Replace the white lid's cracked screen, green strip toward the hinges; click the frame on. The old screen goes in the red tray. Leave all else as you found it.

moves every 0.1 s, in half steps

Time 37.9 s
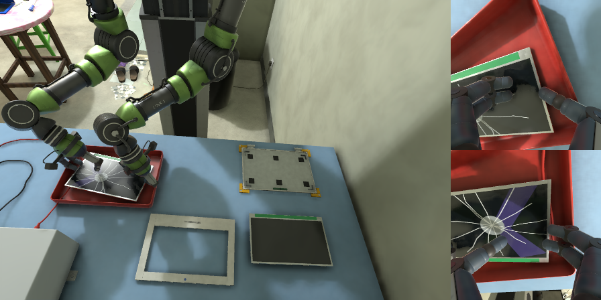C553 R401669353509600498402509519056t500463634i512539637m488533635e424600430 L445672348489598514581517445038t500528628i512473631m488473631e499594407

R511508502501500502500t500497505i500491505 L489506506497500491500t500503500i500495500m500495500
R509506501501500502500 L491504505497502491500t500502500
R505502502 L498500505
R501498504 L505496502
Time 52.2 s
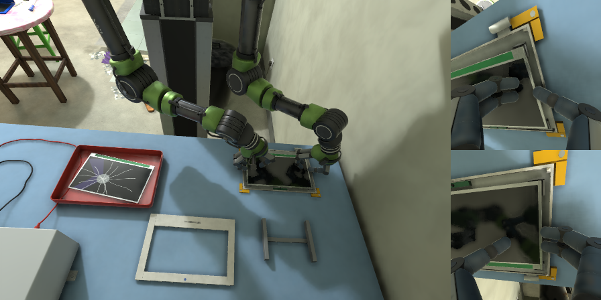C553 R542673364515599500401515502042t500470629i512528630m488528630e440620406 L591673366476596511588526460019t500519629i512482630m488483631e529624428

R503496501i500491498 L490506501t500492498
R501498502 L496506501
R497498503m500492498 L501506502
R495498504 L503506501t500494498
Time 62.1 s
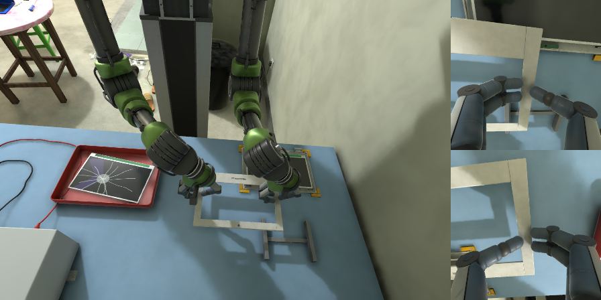C553 R498662331501600499400501504009t500488629i512514631m488514631e429621401 L558662330508600500600492497009t500514630i512488631m488488631e528622416

R608498600 L608498605500498500500
R608498600 L608498605
R608500600 L606498605
R608500600 L606500605
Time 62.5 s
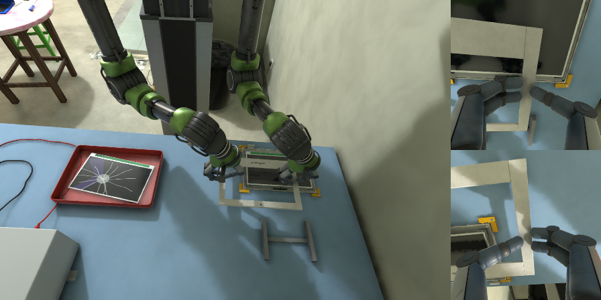C553 R515662348501600499400501503009t500488629i512514631m488514631e433621405 L576662347508600500600492498009t500514630i512488631m488488631e527624428

R608502599501498497500 L604502602
R598512589 L596514594501498497500
R583526575 L580526580
R553538550 L550540555
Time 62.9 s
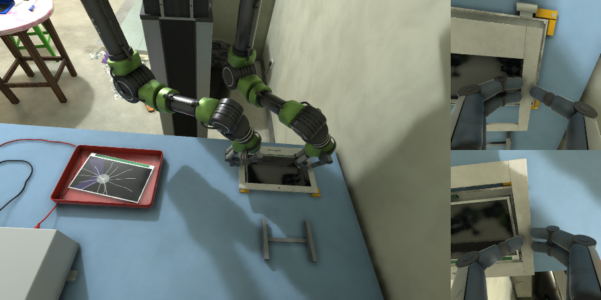C553 R530663361501600499400501502009t500488629i512514631m488514631e439620406 L590663361508600500600492498009t500514630i512488631m488488631e524624435

R528542526 L525542530
R508532510 L506532513
L498518505
R498504501500500500500
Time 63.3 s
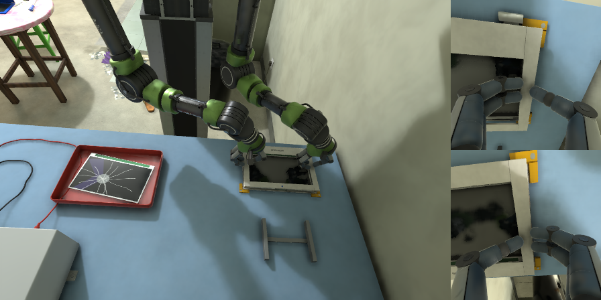C553 R535670366502600500400502502009t500488629i512514631m488514631e440620407 L595669366509600500600491498009t500514630i512488631m488488631e523623436

hold
hold
hold
R497504499 L495506504
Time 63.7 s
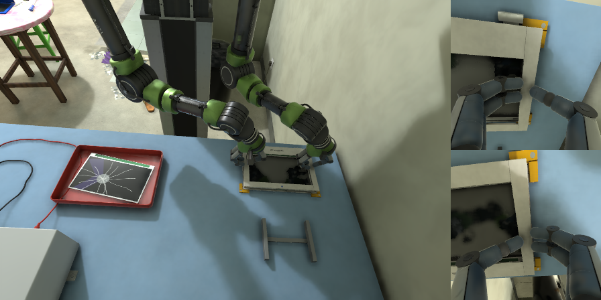C553 R535670366501600500400501502009t500488629i512514631m488514631e440620406 L595669366509600500600491498009t500514630i512488631m488488631e523623436

R496510499 L493514504500498500500
R496514499 L493518504
R496514499 L495518504
R497514499 L494516502
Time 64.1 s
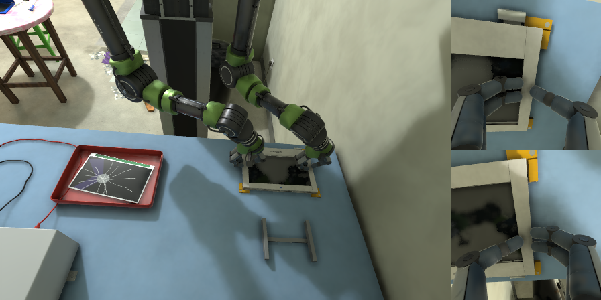C553 R535672366501600500400501502009t500488629i512514631m488514631e440620407 L595672366509600500600491499009t500514630i512488631m488488631e523623437

R497514499 L497516503
R497518499 L495516504
R497520499 L497520503
hold
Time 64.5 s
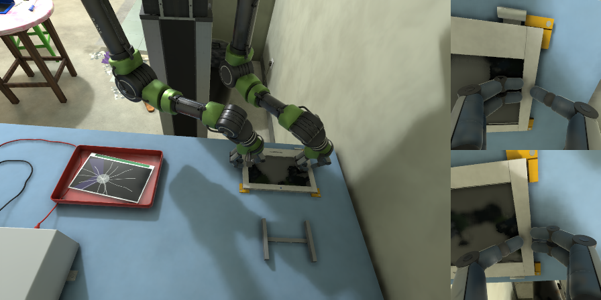C553 R535672366502600499400502502009t500488629i512514631m488514631e440620406 L595673366510600500600490499009t500515629i512488630m488488630e523623437

L497518503
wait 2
R498512501 L497512503
R498506501 L497506503
R498500501 L497500503
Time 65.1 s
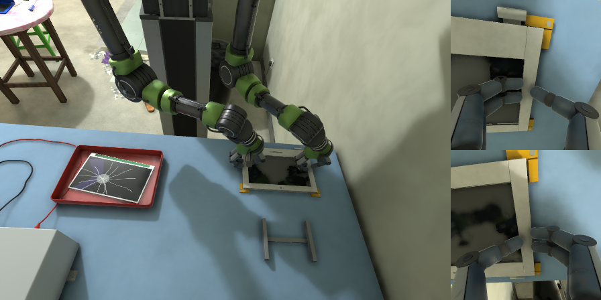C553 R535672366502600499400502502009t500488629i512514631m488514631e440620406 L595673366510600500600490499009t500515629i512488630m488488630e523623437

R498496501 L497496503
R498494501
hold
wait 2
R498496501
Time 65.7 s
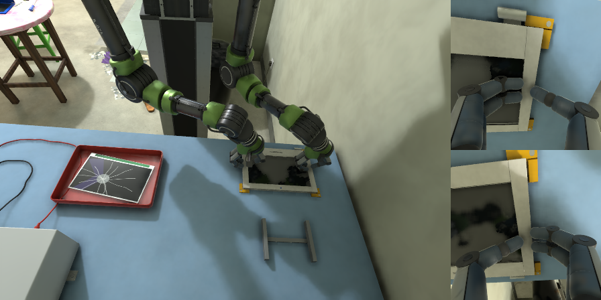C553 R535672366501600500400501502009t500488629i512514631m488514631e440620407 L595672366509600500600491499009t500515629i512488630m488488630e523623437

R498498501t500514490i500487493m500487493 L497500503t500484490i500511494m500511494
Rt500505497i500495498m500495498 Lt500494497i500504498m500504498
Rt500499500i500501500m500501500 Lt500501500i500499500m500499500
Rt500498500i500502500m500502500 Lt500502500i500498500m500498500
Rt500496500i500504500m500504500 Lt500504500i500496500m500496500
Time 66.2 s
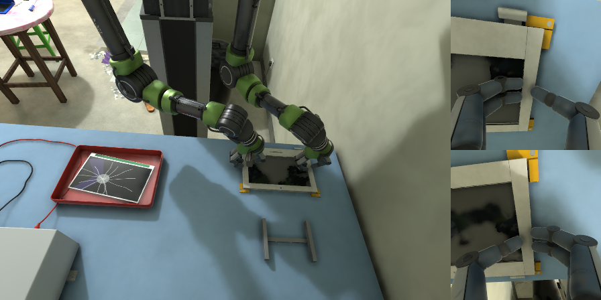C553 R535672366501600500400501502011t500487629i512515631m488515631e440620407 L595672366509600500600491499011t500516629i512488630m488488630e522623437

Rt500495500i500505500m500505500 Lt500505500i500495500m500495500
Rt500494500 Lt500506500i500494500m500494500
L499498503t500503500
Rm500501499 Lt500501500
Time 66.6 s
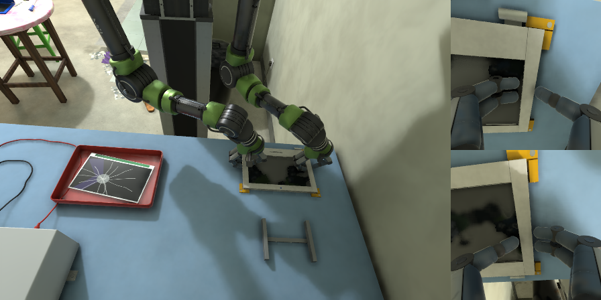C553 R535672366501600500400501502022t500481629i512520631m488520631e440620407 L595673366509600500600491499023t500521629i512482630m488482630e522623437

Ri500500499
R498498501t500499500 L499496503
R498488501 L498488501
R498474501t500495500i500504500m500504500 L498474501t500504500i500495500m500495500
R498450501t500487500i500513500m500512500 L498450501t500513501i500487501m500487501
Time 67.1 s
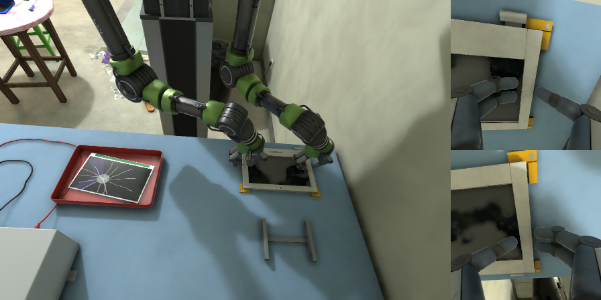C553 R535670366501600499400501502026t500478629i512521630m488521630e440620406 L595670366509600500600491499026t500522629i512479630m488479630e522623437

R499430503t500482508i500517508m500517508 L498428501t500518508i500483508m500483508
R499408503m500514507 L499408503i500486507
R499396503500498500500i500509506m500509506 L499394503t500508506i500491506m500491506
R497394503 L499394503
